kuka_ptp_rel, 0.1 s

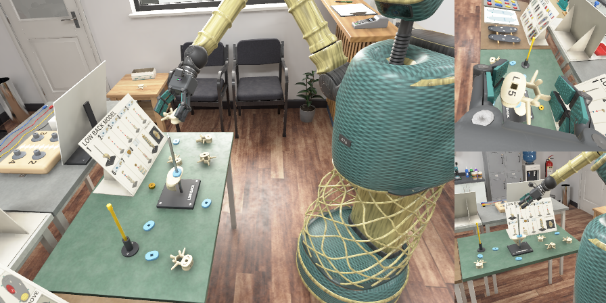R joints 165 30 4 117 49 -14 84, 765 -250 367, 65 49 -58, 60 -80 -1, 80. Torso joints 525. Base. Camera 885 669 860, -26 -76 -60, -92 38 -8

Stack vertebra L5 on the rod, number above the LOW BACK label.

PTP_REL {A1 -0.92, A2 0.43, A3 -1.00, A4 -2.11, A5 -2.37, A6 -4.99, A7 -1.08}
GRIP(67.9)
